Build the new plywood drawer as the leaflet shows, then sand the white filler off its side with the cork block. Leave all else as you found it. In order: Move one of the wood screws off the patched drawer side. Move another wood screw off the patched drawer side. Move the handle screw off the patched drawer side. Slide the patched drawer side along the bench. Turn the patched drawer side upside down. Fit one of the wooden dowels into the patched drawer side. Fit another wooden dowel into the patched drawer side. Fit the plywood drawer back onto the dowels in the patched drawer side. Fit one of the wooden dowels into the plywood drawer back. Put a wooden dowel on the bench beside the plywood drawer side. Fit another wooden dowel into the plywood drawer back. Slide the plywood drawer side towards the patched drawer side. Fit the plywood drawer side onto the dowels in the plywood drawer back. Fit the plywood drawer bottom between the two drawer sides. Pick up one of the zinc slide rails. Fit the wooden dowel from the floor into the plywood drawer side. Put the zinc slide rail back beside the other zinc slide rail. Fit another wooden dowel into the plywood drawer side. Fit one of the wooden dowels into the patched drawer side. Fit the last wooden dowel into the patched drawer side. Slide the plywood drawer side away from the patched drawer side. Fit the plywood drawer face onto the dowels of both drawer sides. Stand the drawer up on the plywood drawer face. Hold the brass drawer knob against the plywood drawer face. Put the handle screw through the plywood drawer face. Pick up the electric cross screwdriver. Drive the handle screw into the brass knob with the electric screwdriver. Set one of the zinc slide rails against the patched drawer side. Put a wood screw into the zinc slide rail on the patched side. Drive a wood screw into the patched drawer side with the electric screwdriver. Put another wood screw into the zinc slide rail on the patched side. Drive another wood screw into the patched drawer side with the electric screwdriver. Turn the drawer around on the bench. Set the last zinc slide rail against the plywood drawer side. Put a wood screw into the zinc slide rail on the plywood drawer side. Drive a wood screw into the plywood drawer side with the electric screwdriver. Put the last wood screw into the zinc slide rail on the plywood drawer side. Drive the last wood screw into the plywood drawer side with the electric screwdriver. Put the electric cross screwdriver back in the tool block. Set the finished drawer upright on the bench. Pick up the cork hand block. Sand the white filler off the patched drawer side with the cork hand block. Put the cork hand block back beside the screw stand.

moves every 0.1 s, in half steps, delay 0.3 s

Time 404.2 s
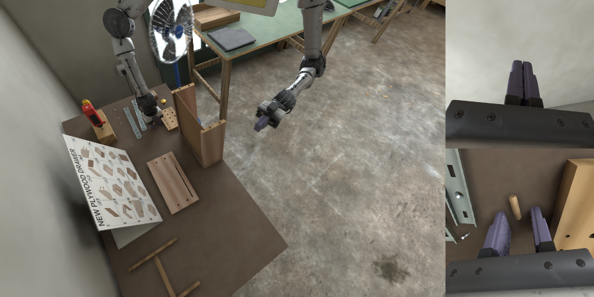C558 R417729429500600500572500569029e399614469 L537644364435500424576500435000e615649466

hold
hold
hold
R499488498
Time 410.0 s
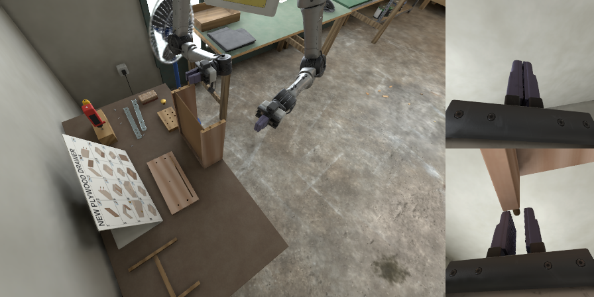C558 R469643427417500444556500417015e450656510 L537644364435500424576500435000e615649466

R487500492e505500511
R490500493e504500509
hold
hold
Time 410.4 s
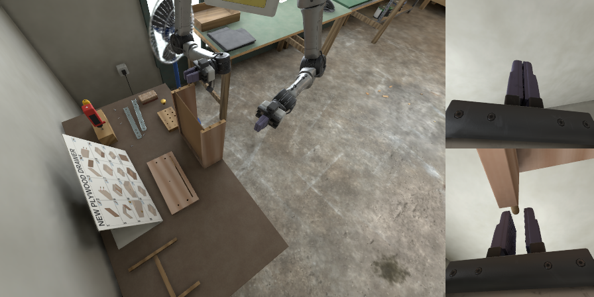C558 R467642426417500444556500417012e453656513 L537644364435500424576500435000e615649466

hold
R500508500
R500516500
R500520503
R500526503
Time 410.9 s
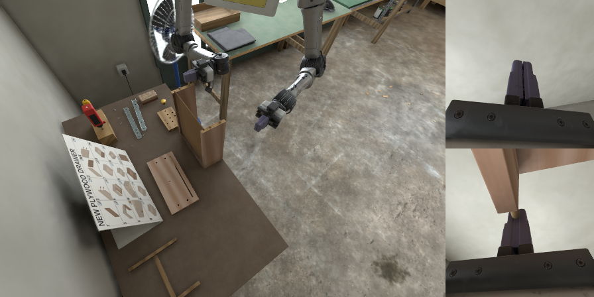C558 R466642425417500444556500417000e453656514 L537644364435500424576500435000e615649466

R500528503
R500530503
hold
hold
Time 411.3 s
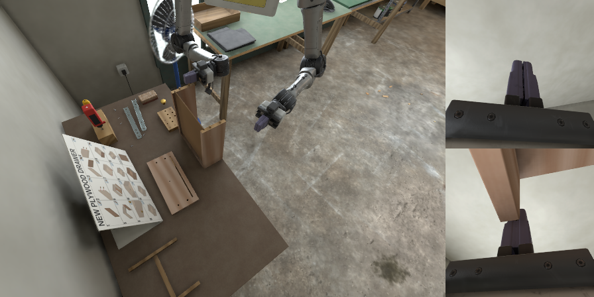C558 R466644425417499444556500417000e453656514 L537643364435500424576500435000e615649466

hold
R502530506
R502538506
hold
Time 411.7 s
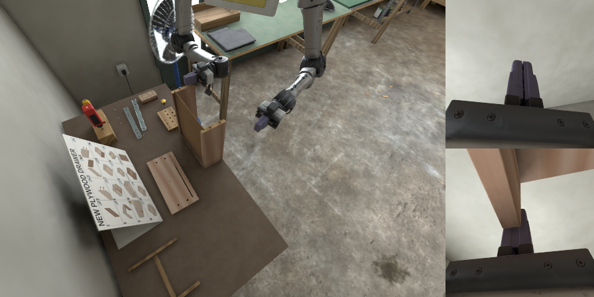C558 R466645425417499444556499417000e453656514 L537644364435500424576500435000e615649466

R502532506
hold
hold
R503534508
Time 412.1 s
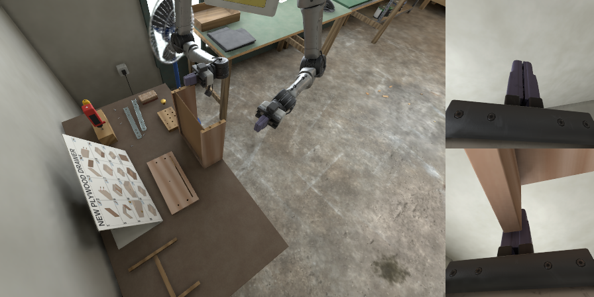C558 R466646425417498444556499417000e453656515 L537643364435500424576500435000e615649466

R503536508
hold
R502502503500500500510 L502502503
R502502503500500500505
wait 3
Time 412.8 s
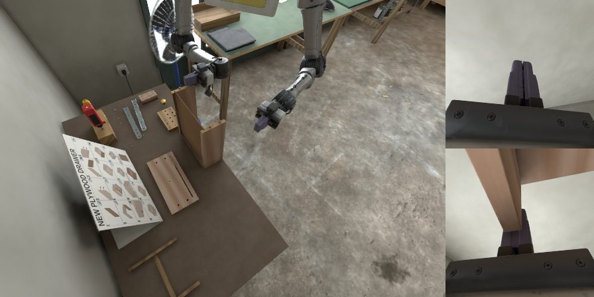C558 R466646425417497444556498417000e453656515 L537644364435500424576500435000e615649466

hold
R500498500503500498500
R500496500508500497500
R499496498
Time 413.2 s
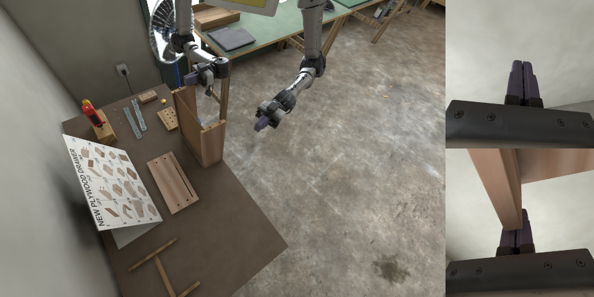C558 R466646425417497444556498417000e453656515 L537644364435500424576500435000e615649466

hold
R500500500
hold
R501500502
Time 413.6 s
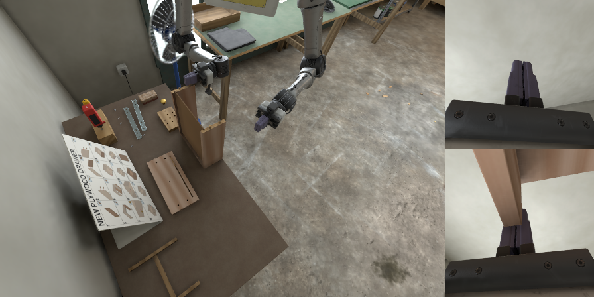C558 R466645425417501444556500417000e454656515 L537644364435500424576500435000e615649466

R510496507
R522494516
R536492533
R547492547
R555496564e542496554
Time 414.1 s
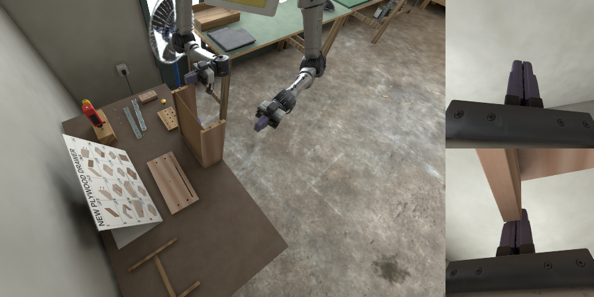C558 R468645426417501444556500417000e454656515 L537644364435500424576500435000e615649466

R554498574e548492572
R544500567e538490562
R530500548
R515500524
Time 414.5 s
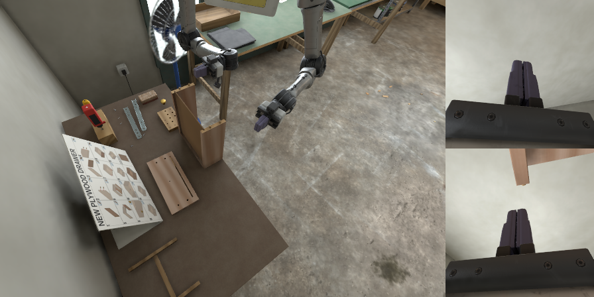C558 R478643437417501444556500417000e461656522 L537644364435500424576500435000e615649466

R505500506
hold
hold
hold
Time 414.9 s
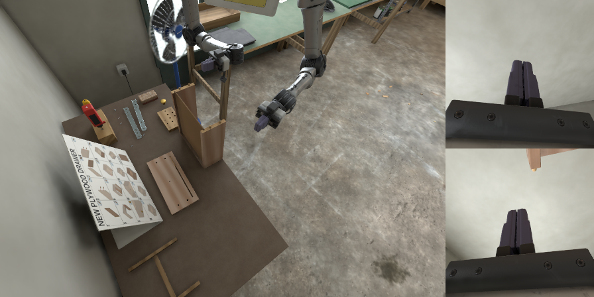C558 R483643446417501444556500417000e467654532 L537644364435500424576500435000e615649466

hold
R500504500 L500504500
R500512500e497512500 L500512500e500512500
R500522500e499524498 L500520500e500524500
R500528500e500532500 L500528500e498532501
R500534500e500536500 L500534500e500536500
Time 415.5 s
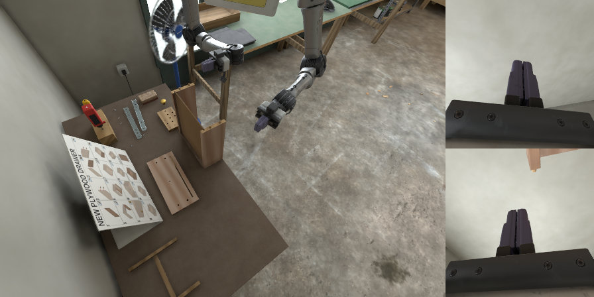C558 R483644446417501444556500417000e467654532 L537644364435500424576500435000e615649466

R500542500e498540501 L500544500e503540500
R500550500e498542501 L500550500e503542500
R500550500e498542501 L500550500e503540500
R500548500e498540501 L500548500e502540499
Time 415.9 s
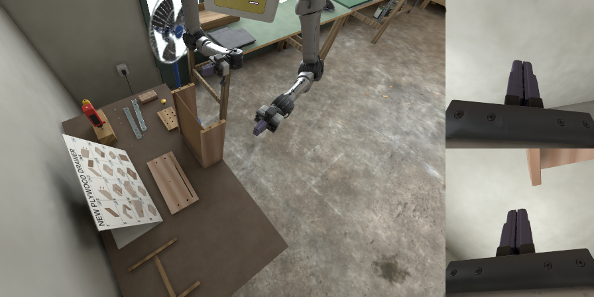C558 R483651446417501444556500417000e466661531 L537651364435500424576500435000e615655466

R500544500e498540501 L500544500e502540499
R500542500e500540500 L500540500e500540500
R500538500e500540500 L500538500e500540500
R500536500e500540500 L500536500e498542501
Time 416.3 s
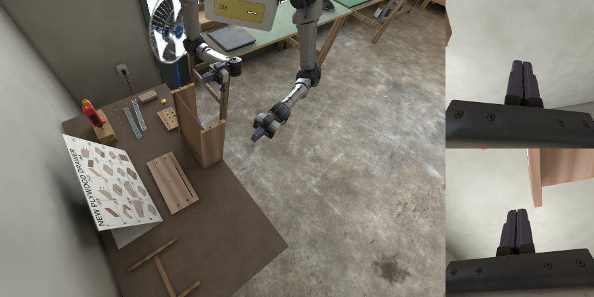C558 R484661446417500444556500417000e466670531 L537662364435500424576500435000e615664466

R500540500e500542500 L500540500e500542500
R500544500e500542500 L500544500e500542500
R500542500e500542500 L500542500e500542500
R500540500e500542500 L500538500e500542500
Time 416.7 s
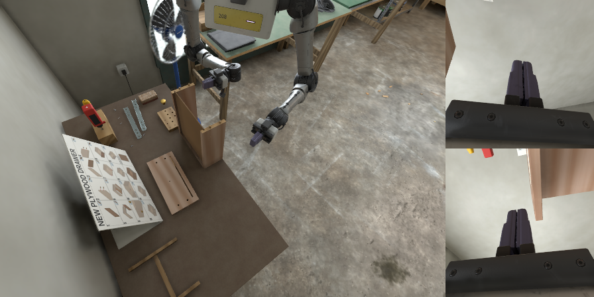C558 R483669446417501444556500417000e466678531 L537669364435500424576500435000e615673466

R500542500e500542500 L500542500e500542500
R500542500e500542500 L500542500e500542500
R500540500e501542502 L500540500e500542500
R500540500e501542502 L500542500e500542500
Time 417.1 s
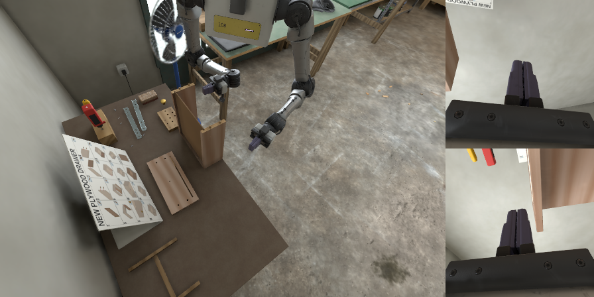C558 R483679446417501444556500417000e466687531 L537679364435500424576500435000e615682466

R500540500e500542500 L500542500e500542500
R500542500e500542500 L500542500e500542500
R500544500e500542500 L500544500e500542500
R500542500e500542500 L500542500e500542500
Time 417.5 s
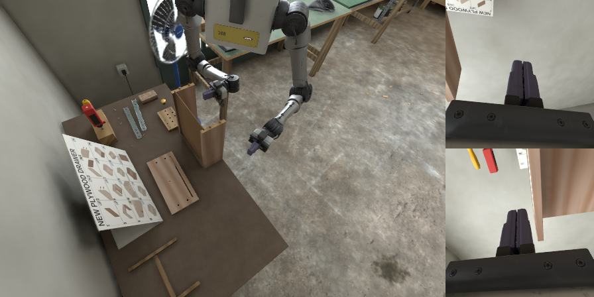C558 R483688446417500444556500417000e466696532 L537688364435500424576500435000e615691466

R500540500e500542500 L500540500e500542500
R500544500e500542500 L500542500e500542500
R500542500e500542500 L500542500e500542500
R500542500e500542500 L500542500e500542500
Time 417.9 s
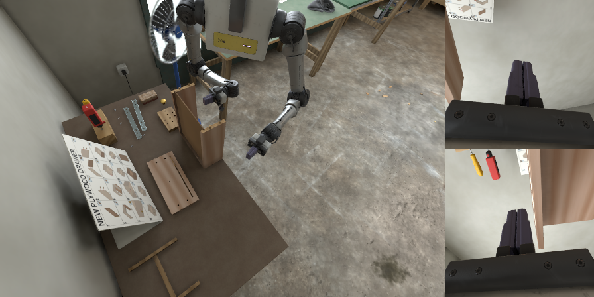C558 R483697446417501444556500417000e466705532 L537697364435500424576500435000e615700466

R500540500e500542500 L500542500e500542500
R500542500e500542500 L500542500e500542500
R500542500e500542500 L500540500e500542500
R500542500e500542500 L500540500e498542501
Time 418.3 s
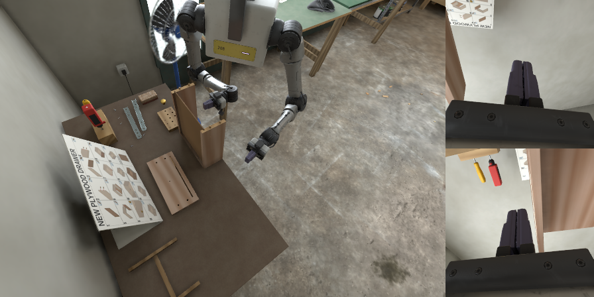C558 R483705446417500444556500417000e466714532 L537705364435500424576500435000e615709466

R500536500e500542500 L500536500e498542501
R500528500e502542499 L500530500e497544502
R502522499e502532499 L500522500e497534502
R502512499e500516500 L500514500e498518501
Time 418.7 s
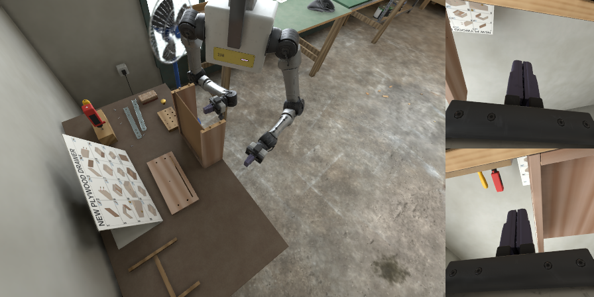C558 R483715446417500444556500417000e466723532 L537715364435500424576500435000e615718466

hold
R500502500
hold
hold
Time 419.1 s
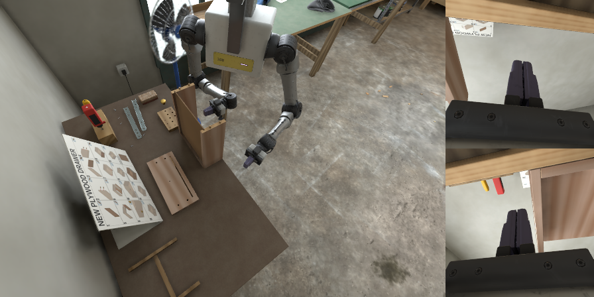C558 R484718446417500444556500417000e467730531 L537719364435500424576500435000e615725466

R510502537e512488543 L485492513500506500540
R520502575e520476582 L467482526500510500540
R527502597e514472587 L449472545500516500540
R523502589e510470577 L433468557500522500540
R512500551e508478551 L427460556500524500540
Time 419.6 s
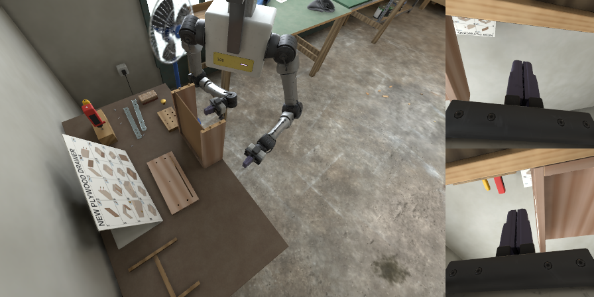C558 R485718451417500444556500417000e467729534 L535717365433500426574500433000e615724466

L429458552500524500534
L443466544500520500500
R499500498 L458478534498514501500
L477490519498508501500
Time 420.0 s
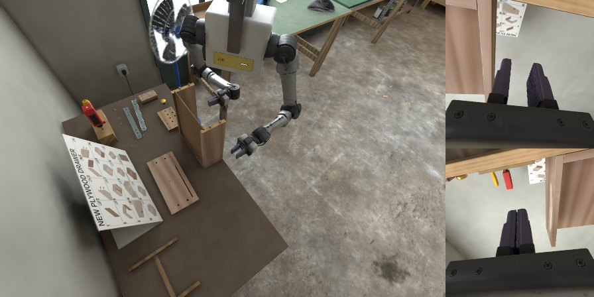C558 R489719466418501443557500418000e470723550 L521710377423501437563500423030e613725465

L493496508500504500500
hold
hold
hold
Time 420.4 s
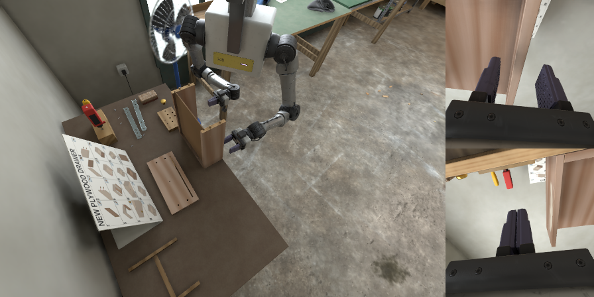C558 R489719466417501444556500417000e471723550 L514706383417500444556500417050e611726463

hold
L491502494
L479502485
L469502481
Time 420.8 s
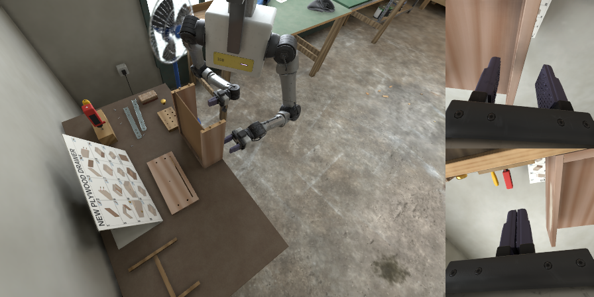C558 R489719465417501444556500417000e470723550 L514706383417500444556500417050e611725462

L463500477
L465500476
L466500478
L466500478
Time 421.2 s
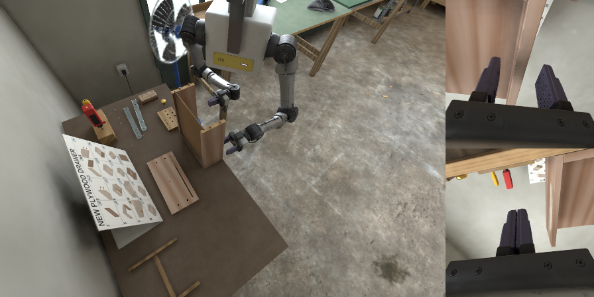C558 R489719465417501444556500417000e471723550 L509706380417500444556500417050e607726460

L469500478
L479500485
hold
hold
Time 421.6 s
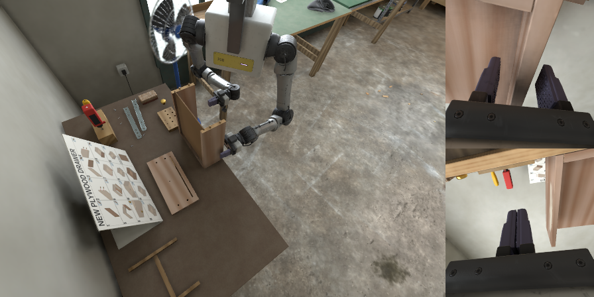C558 R489719465417501444556500417000e471723550 L502706375417500444556500417050e599727455

L503500500500500500460
L500500500500500500460
L500500500500500500460
L500500500
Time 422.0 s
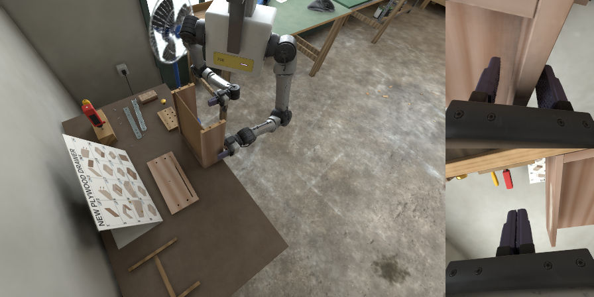C558 R489719465417501444556500417000e471723550 L500706374417500444556500417050e597727453

L500500500500500500460
L500500500
hold
hold
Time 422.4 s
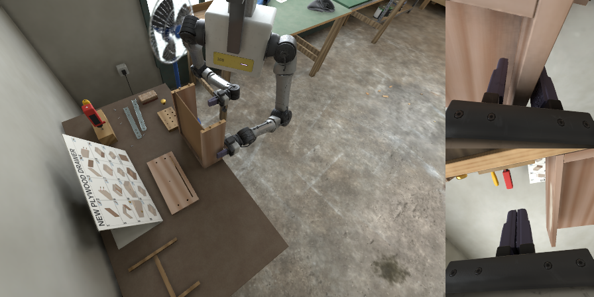C558 R489719465417501444556500417000e470723550 L500706374417500444556500417028e597727453

hold
hold
hold
hold
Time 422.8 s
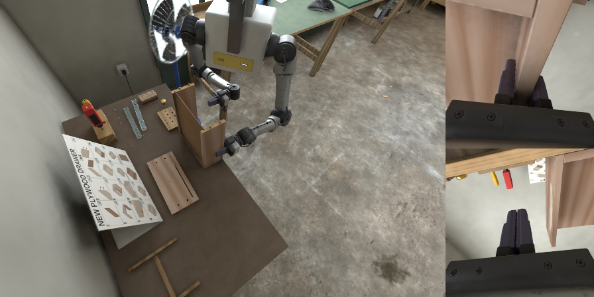C558 R489719465417501444556500417000e470723550 L500706374417500444556500417015e596727454

L509498488
L518498474
L535498450
L547498433
L555498423
L552498422
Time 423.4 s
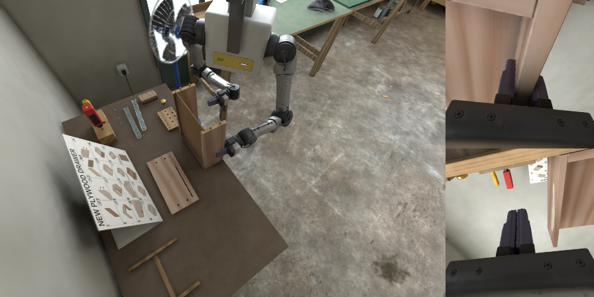C558 R488719466417501444556500417000e470723550 L501706372417500444556500417015e599726451

L550498423
L550498423
L554498421
L558498420
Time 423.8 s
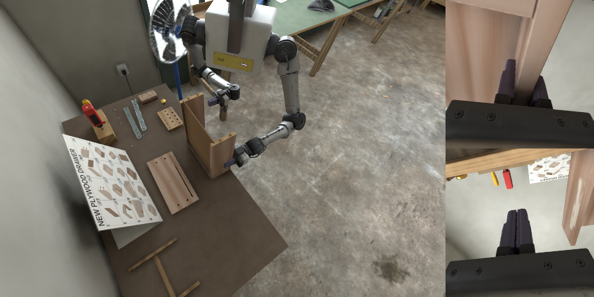C558 R489719466417501444556500417000e470723550 L511706358417500445555500417015e612715436

L558498420
L555498423
L552498422
L552498422
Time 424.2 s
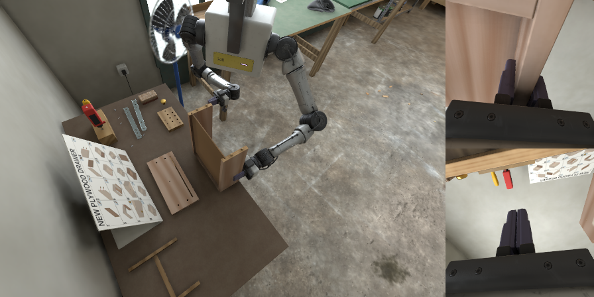C558 R489719466417501444556500417000e470723550 L522706342417499444556500417015e624691416

L552498419
L552498419
L551498421
L550500423
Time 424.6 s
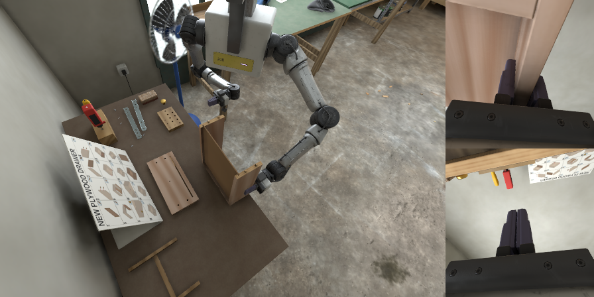C558 R489719466417501444556500417000e470723550 L533706327416499446554500416015e625674405

L545500430
L541500438
L532500452
L521502465500494497525
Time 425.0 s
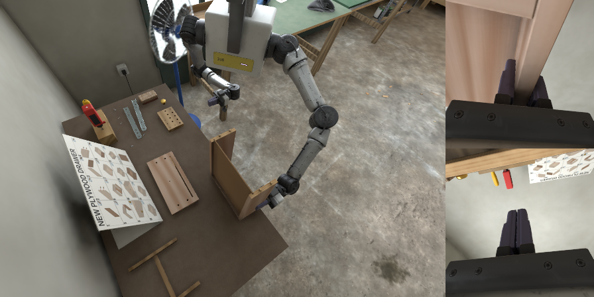C558 R489719466417501444556500417000e470723550 L544706311416499446554500416015e618668399

L510502480
hold
hold
hold
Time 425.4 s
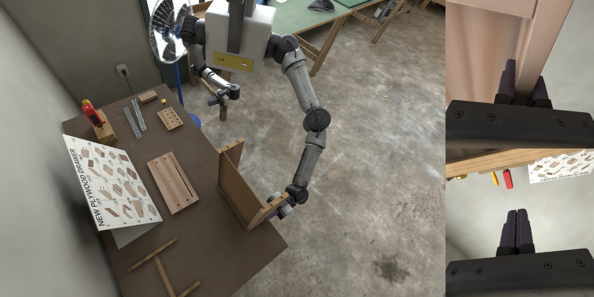C558 R489719466417501444556500417000e470723550 L551706301416499445555500416015e609668395

hold
hold
hold
hold
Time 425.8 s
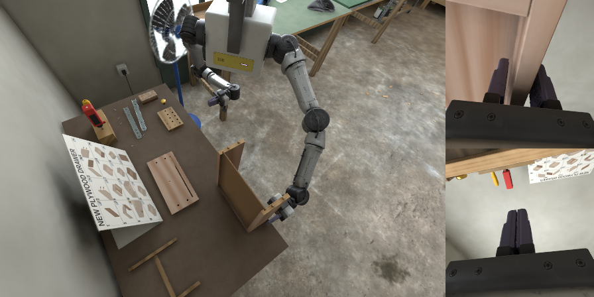C558 R489719465417501444556500417000e470723550 L551706299417500444556500417036e609668395

hold
L509500506
L519500513
L531500522
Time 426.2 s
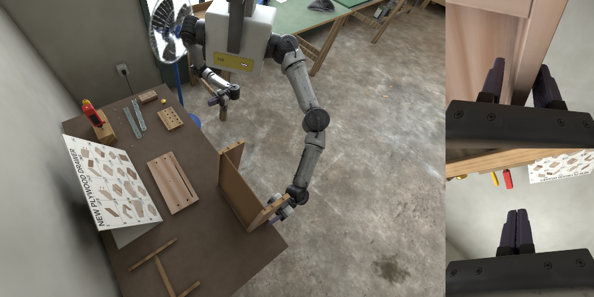C558 R489719465417501444556500417000e470723550 L551706299417500444556500417040e609668395

L539500526
L543502528
L540500528
L540500528
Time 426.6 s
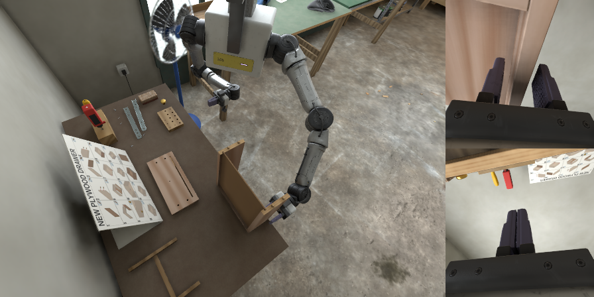C558 R489719465417501444556500417000e470723550 L555706302417500444556500417040e614667397

L538500524
L525500517
hold
hold
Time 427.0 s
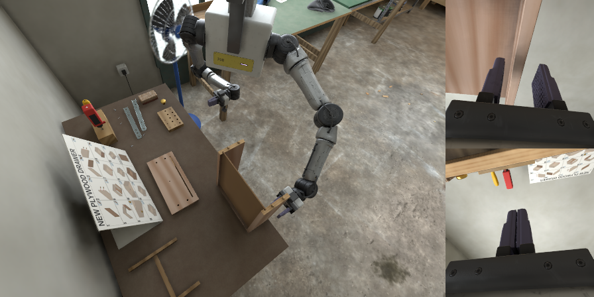C558 R489719465417501444556500417000e470723550 L564706308417500444556500417040e624666401

hold
R500498500
R500492500e500492500 L500492500e498486497
R500478500e500478500 L500478500e498472497
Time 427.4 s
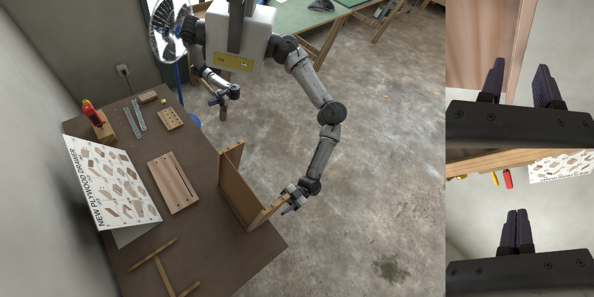C558 R489719465417501444556500417000e470723550 L567706310417500444556500417040e628665403

R500464500e500464500 L499460498e499460498
R502452499e501458502 L500452500e503454500
R500446500e502456503 L500446500e506450501
R500452500e501458502 L503452500e503456500
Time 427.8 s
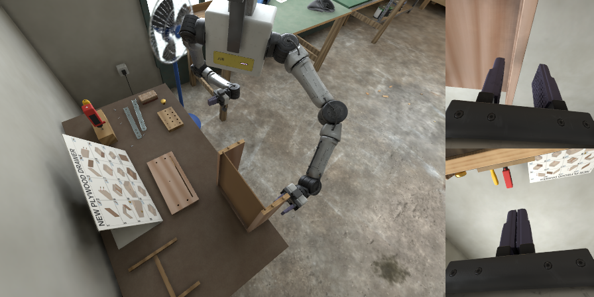C558 R489716466417501444556500417000e471721550 L567704310417500444556500417040e627662403

R500458500e498458501 L500458500e500460500
R500460500e497458500 L498460501e500460500
R500458500e498458501 L498460501e499458498
R500458500e498458501 L500458500e500458500
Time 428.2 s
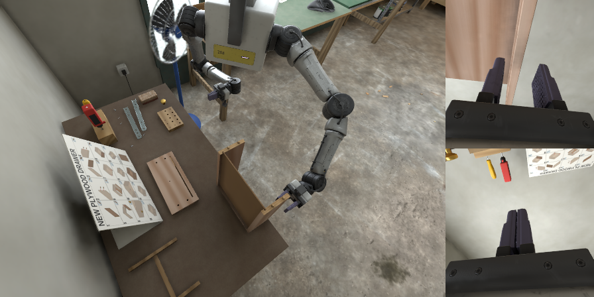C558 R489706465417501444556500417000e471712551 L567693310417500444556500417040e628652403

R500458500e498458501 L500458500e499458498
R500464500e497458500 L500464500e497462500
R500476500e497462500 L500476500e493470498
R500490500
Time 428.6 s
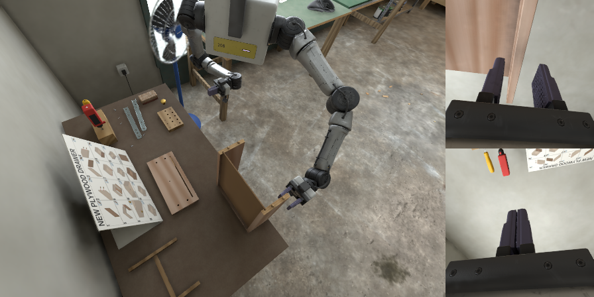C558 R489697465417501444556500417000e471703551 L567684310417500444556500417040e628643403

hold
hold
hold
hold
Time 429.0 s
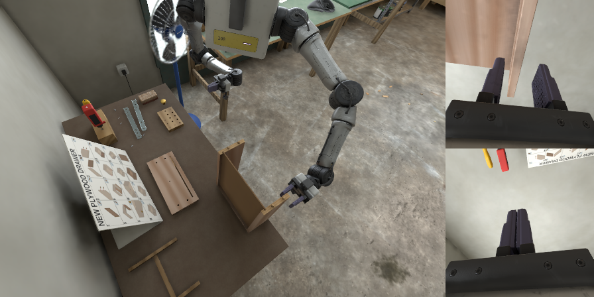C558 R489691465417501444556500417000e471696551 L567679310417500444556500417040e627637403

B500500501
B500500510
B500500526
B500500544
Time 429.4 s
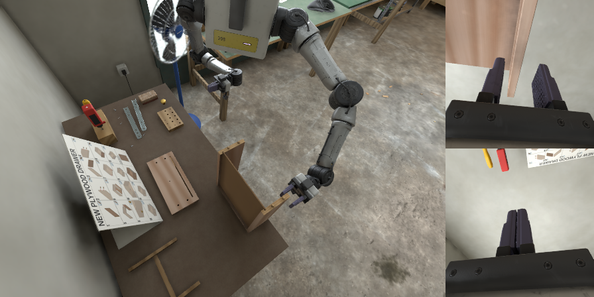C558 R489691465417501444556500417000e471696551 L567679310417500444556500417040e627637403

B500500557
B500500564
B500500567
B500500564
